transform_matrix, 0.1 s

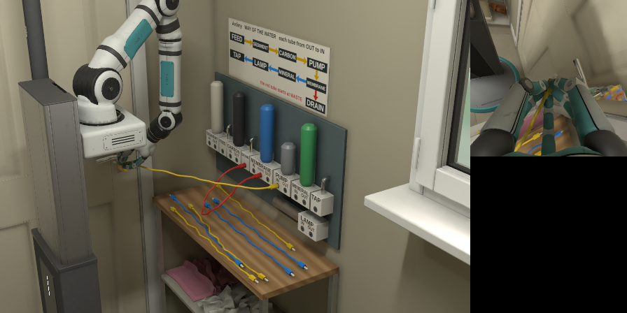R 212 223 1052, -51 51 -69, 83 52 -23, 14, tips 0 -14 147, 15 -5 147, 8 12 148, -10 14 148, -16 -5 147. Base. Camera -578 -1834 1956, 48 79 -38, 85 -52 -1
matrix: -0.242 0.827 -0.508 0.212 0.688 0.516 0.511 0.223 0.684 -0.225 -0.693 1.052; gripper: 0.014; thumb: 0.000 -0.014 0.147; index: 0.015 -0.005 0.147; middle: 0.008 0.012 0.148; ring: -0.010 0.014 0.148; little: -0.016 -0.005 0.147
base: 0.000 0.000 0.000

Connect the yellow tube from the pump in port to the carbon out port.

matrix: -0.242 0.827 -0.508 0.214 0.687 0.516 0.511 0.221 0.685 -0.225 -0.693 1.052; gripper: 0.000; thumb: 0.000 -0.008 0.145; index: 0.011 -0.004 0.145; middle: 0.003 0.005 0.144; ring: -0.007 0.009 0.144; little: -0.011 -0.003 0.144
